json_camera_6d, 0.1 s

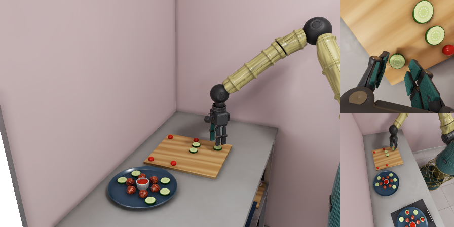R 228 121 1664, 2 92 40, -34 -37 86, 46. Base. Camera 1659, -1 -91 -41
{"arm": {"position": [0.228, 0.121, 1.664], "rotation": [-0.940, 0.156, -0.302, -0.339, -0.371, 0.865], "gripper": 0.046}, "base": [0.000, 0.000, 0.000]}

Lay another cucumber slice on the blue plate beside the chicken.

{"arm": {"position": [0.228, 0.128, 1.667], "rotation": [-0.941, 0.157, -0.301, -0.339, -0.371, 0.865], "gripper": 0.051}, "base": [0.000, 0.000, 0.000]}
